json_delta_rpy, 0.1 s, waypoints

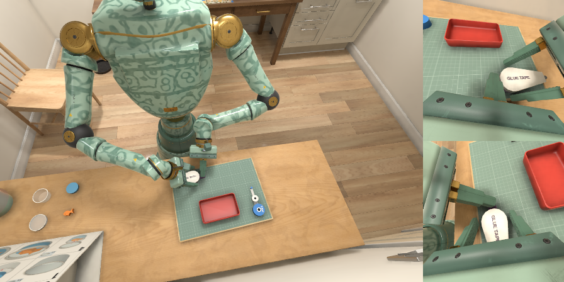R 427 61 885, -4 61 -79, 100 7 1, 68. L 422 104 883, 78 -14 -62, -18 -98 -1, 0. Base. Camera 725 76 1727, -47 9 -88, 15 99 2

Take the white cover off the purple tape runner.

{"right": {"position": {"x": 0.2, "y": -0.1, "z": 0.4}, "rotation": {"roll": 0.0, "pitch": 0.4, "yaw": -0.8}, "grip": 0.26}, "left": {"position": {"x": -0.2, "y": 0.1, "z": 0.1}, "rotation": {"roll": 0.0, "pitch": 0.1, "yaw": 0.0}}, "base": {"forward": 0.4, "left": -0.3, "turn_left": 0.0}}
